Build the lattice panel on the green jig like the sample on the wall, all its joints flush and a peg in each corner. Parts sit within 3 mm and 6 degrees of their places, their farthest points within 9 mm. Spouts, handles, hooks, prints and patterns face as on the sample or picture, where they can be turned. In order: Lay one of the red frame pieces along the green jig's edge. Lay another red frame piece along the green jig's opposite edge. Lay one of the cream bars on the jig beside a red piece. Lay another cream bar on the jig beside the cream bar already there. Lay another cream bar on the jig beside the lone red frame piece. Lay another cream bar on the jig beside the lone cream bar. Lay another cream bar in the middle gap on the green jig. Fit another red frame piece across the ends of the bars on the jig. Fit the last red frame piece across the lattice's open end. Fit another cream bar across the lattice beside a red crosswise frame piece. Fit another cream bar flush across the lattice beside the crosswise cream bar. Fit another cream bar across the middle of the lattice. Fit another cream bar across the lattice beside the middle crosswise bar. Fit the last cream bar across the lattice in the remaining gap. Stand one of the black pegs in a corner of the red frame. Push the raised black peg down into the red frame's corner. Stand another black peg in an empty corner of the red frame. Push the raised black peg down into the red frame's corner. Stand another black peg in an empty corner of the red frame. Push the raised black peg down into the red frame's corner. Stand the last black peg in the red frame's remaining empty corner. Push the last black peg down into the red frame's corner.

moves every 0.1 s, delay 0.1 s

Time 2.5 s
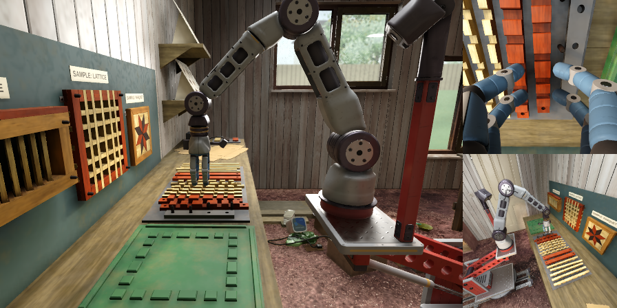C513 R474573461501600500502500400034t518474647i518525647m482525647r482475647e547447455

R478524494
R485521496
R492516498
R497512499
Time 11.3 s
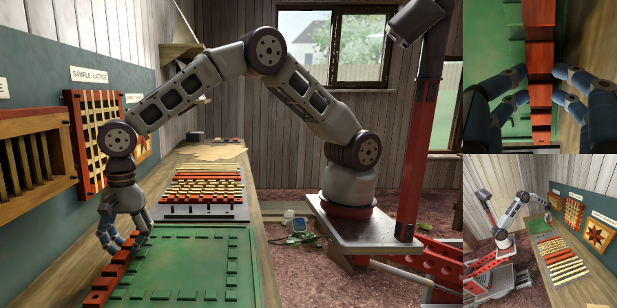C513 R440587388500600499400500503026t518480646i518522646m482521646r482479646e517477419

R500504500
R500503500
R500502500
hold
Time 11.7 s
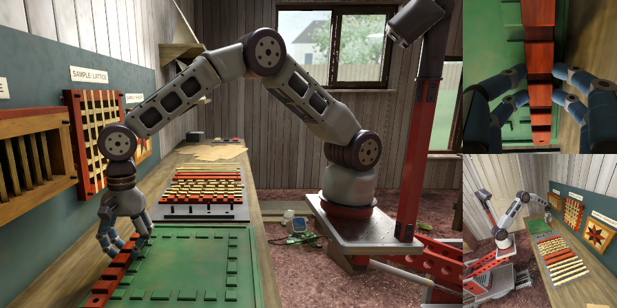C513 R440589388500600499400500502026t518480646i518521646m482521646r482479646e517478419

hold
Rt500505499i500493498m500493498r500506499
R500500500t500501500i500500501m500499500r500501500
Rt500499500i500501500m500501500r500499500
R500500500
Rt500499500i500501500m500501500r500499500
R500498500i500501500r500499500
R500492500t500497500i500503500m500503500r500497500
R500485501
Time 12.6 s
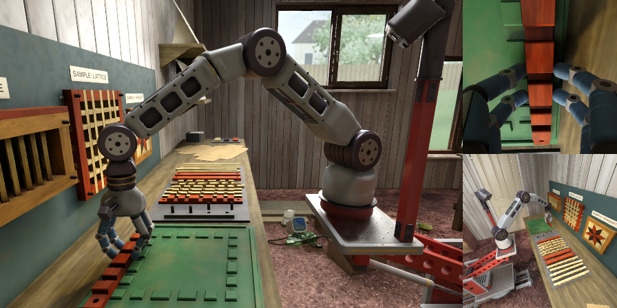C513 R440588388500600499400500502030t518477647i518524647m482524646r482477646e517478419

R502481504500497500500i500501500m500502500
R503482508500494500500
R507489517500489500500t500499500
R509496525500484500500
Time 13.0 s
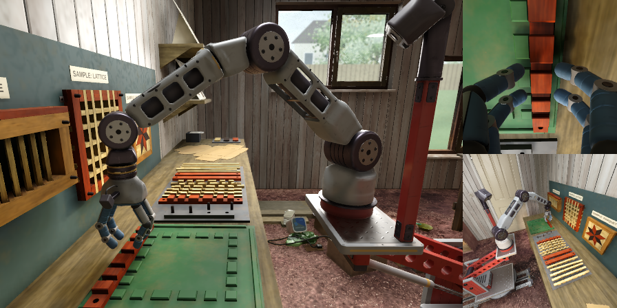C513 R441582389500600499400500498035t518475647i518526647m482526646r482475647e519474420

R512500532500481500500
R513500535500481500500i500501500
R514500538500481500500
R514500538500481500500
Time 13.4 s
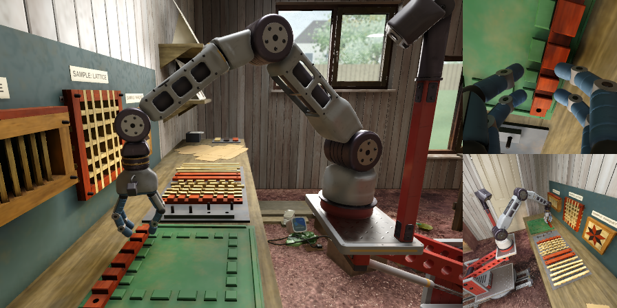C513 R446581401500600499403500475036t518474647i518525647m482526646r482475647e522468427

R514500538501481500500r500499500
R514500538501481500500
R514500538501481500500
R514500538500481500500
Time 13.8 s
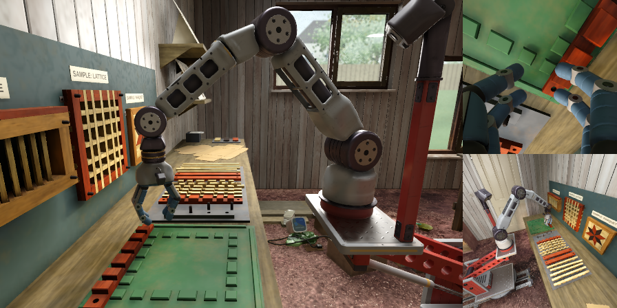C513 R451581414500600499412500453036t518474647i518526647m482526646r482474647e526462434

R514500538500481500500
R514500538501481500500
R514500537501481500500
R514500537501481500500
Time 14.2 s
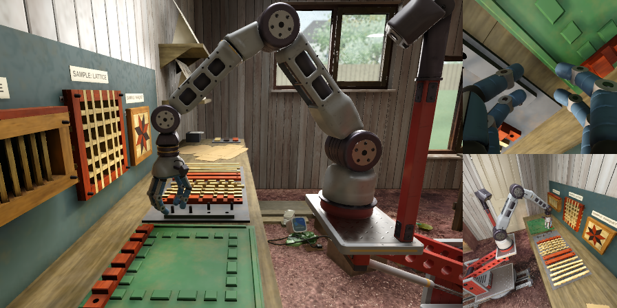C513 R458581432501600499430499428036t518474647i518526647m482526646r482474647e530458442

R515500538501481499500
R514500538501480500500
R514500538500480500500
R514500538500481500500
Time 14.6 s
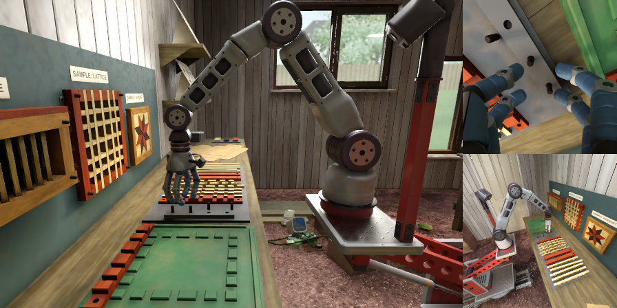C513 R463581445501600499449500414036t518474647i518526647m482526646r482474647e534455449

R514500538501481500500
R514500537501481500500
R513500534501481500500
R512500529501482500500
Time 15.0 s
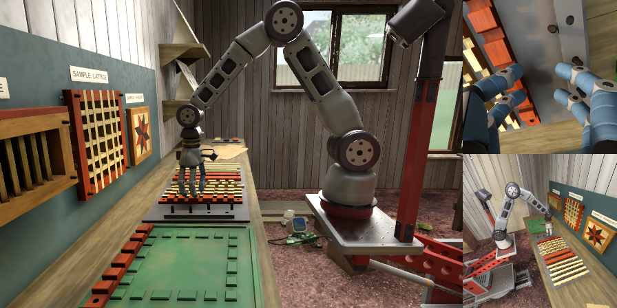C513 R469581462501600499478500403036t518474647i518526647m482526646r482474647e538453456

R508500521501486500500
R505502513500491500500
R502509506
R501515502
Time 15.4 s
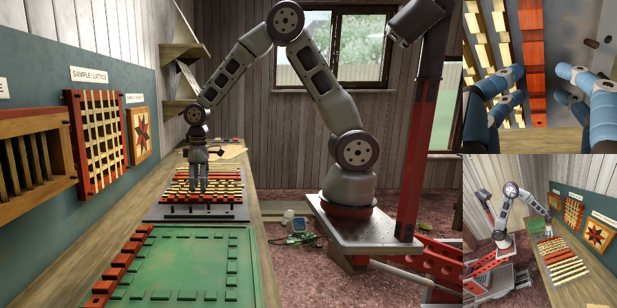C513 R473581471501600500498500400036t518474647i518526647m482526646r482474647e540452460

R500512500
R499504500501499500500
hold
R500500500500500500500
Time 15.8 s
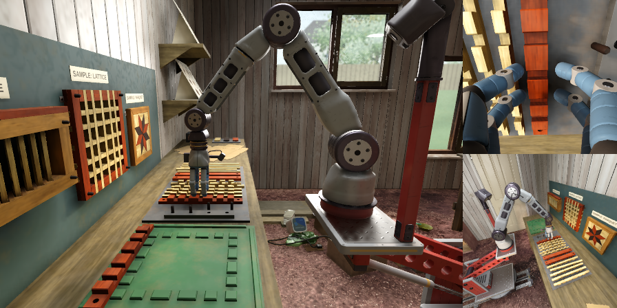C513 R473585472501600500499500400036t518474647i518526647m482526646r482474647e537453461

hold
R500500500
R500501500
R500505500
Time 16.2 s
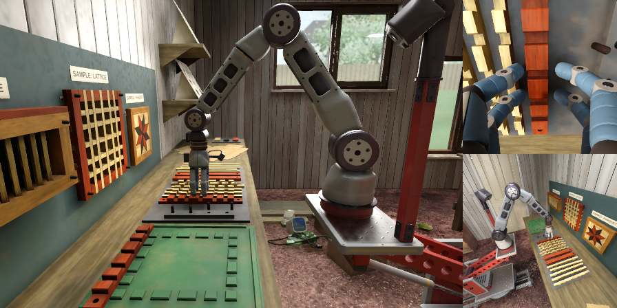C513 R473585472501600500499500400036t518474647i518526647m482526646r482474647e537453461

R500509500
R500512500
R500512500
R500508497
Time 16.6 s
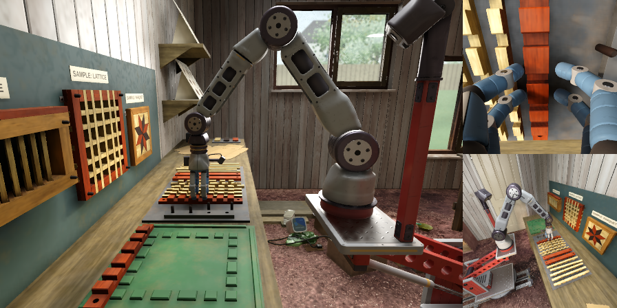C513 R473589472501600500499500400036t518474647i518526647m482526646r482474647e535454461

R500503495
R500502497
R500504501
hold
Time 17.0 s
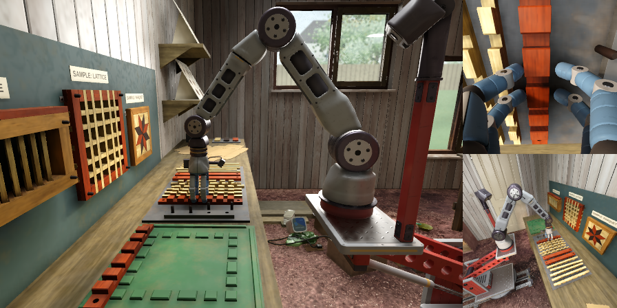C513 R473590471501600500499500400037t518474647i518526647m482526646r482474647e534455460

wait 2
Rt500503500i500498500m500499500r500502500
R500500501t500506500i500495500m500495500r500505500
Rt500506500i500495500
R500500501t500506500i500495500m500495500r500505500
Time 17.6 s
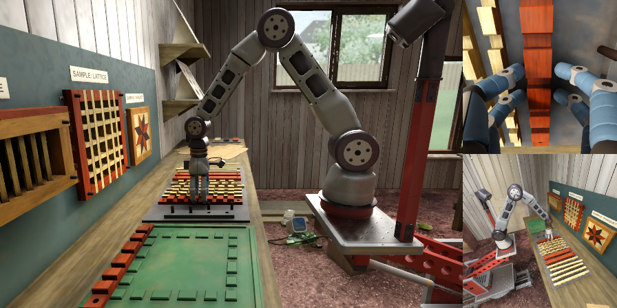C513 R473591471501600500499500400032t518476647i518525647m482525646r482475647e534456461

R500499500t500501500i500499500m500501500r500505500
R500496500t500503499i500496499m500497499r500503499
R500487500t500507498i500491497m500491498r500507498
R500477500t500510496i500485495m500485495r500511496
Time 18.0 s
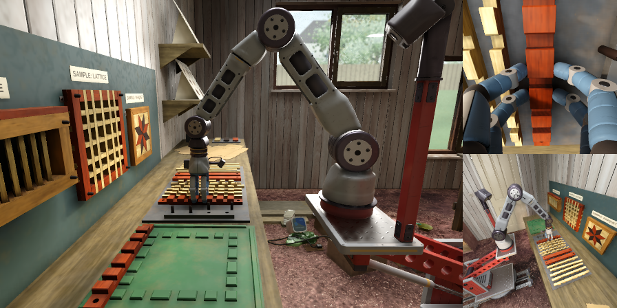C513 R473590472501600500499500400028t518479647i518523647m482524647r482479647e534455461

R502472496500502500500t500511496i500484495m500485495r500513496
R504473491500506500500t500510496i500485495
R507482483500511499500m500487496
R510493475500516499500
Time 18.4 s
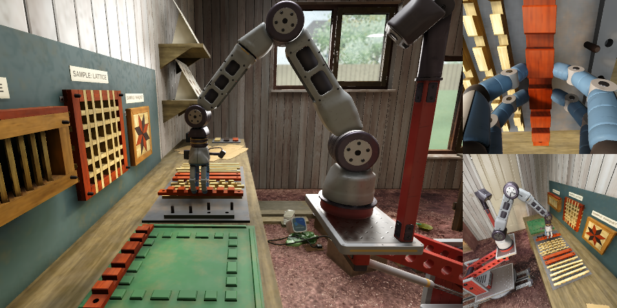C513 R474581470501600500495500400026t518480647i518522647m482521646r482479647e541451459

R512499467499519500500
R515500463499519500500
R515500461500519500500
R515500461500519500500
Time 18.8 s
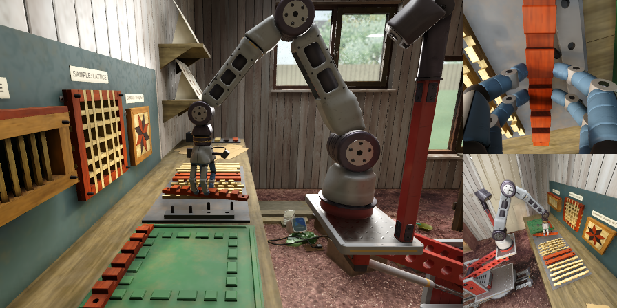C513 R478579460501600500474500403026t518480647i518522647m482521646r482479647e545448454

R516499461499520500500
R516499461499520500500
R515500461500519499500
R515500461500519499500
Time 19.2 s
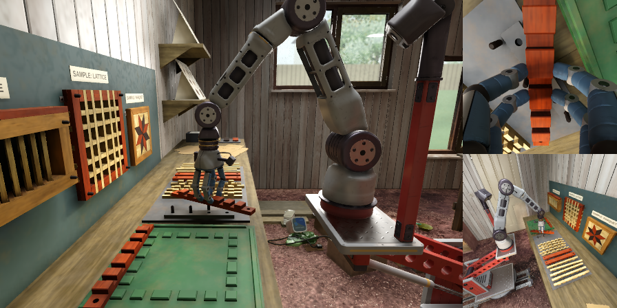C513 R485579442501600500446500416026t518480647i518522647m482521646r482479647e549446447

R515500461499519500500
R516499461499519500500
R516500461499519500500
R516500461500519500500
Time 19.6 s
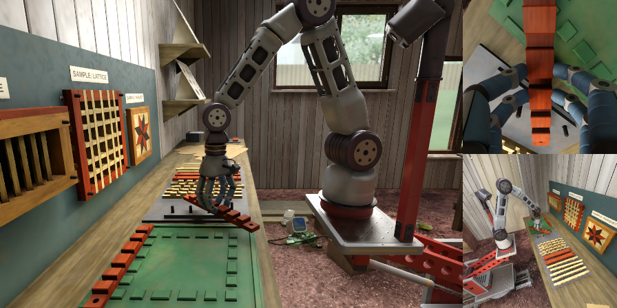C513 R491579426501600500426501433026t518480647i518522647m482521646r482479647e552445441

R515500461500519500500
R515499461499520500500
R515499461499520500500
R516499461499519499500
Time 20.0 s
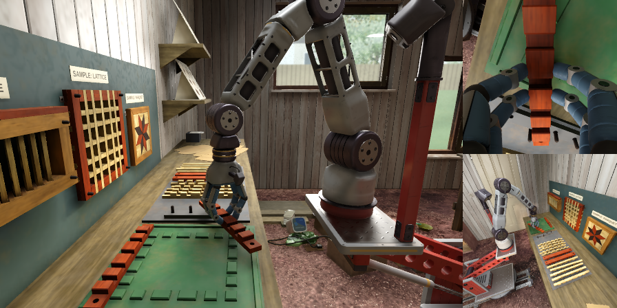C513 R497579410501600500411501455026t518480647i518522647m482521646r482479647e555445434

R516500460500519499500
R515500461500519500500
R514500465500519500500
R512500470499519500500
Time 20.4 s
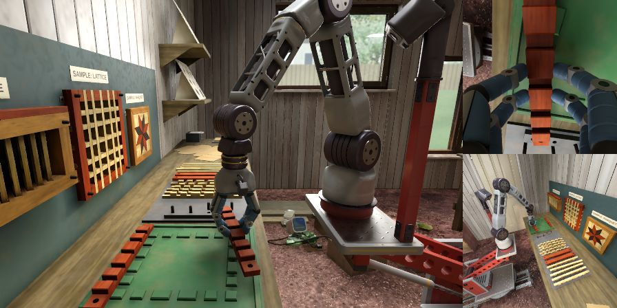C513 R503579394501600501402501481026t518480647i518522647m482521646r482479647e557446427

R508506478499515500500
R505512486499509500500
R502516494500504500500
R501515498
